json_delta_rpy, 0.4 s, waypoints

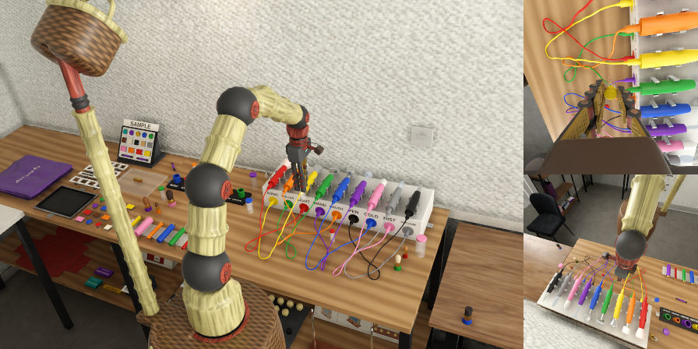R 654 15 213, -2 -1 -100, 100 -6 -2, 21. Base. Camera -702 -671 1319, 70 44 -57, 46 -88 -11

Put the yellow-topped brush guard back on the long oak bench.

{"arm": {"position": {"x": 17.7, "y": 9.3, "z": -100.0}, "rotation": {"roll": 1.3, "pitch": -0.7, "yaw": 0.0}, "grip": 0.14}, "base": {"forward": 0.1, "left": -0.5, "turn_left": 0.0}}
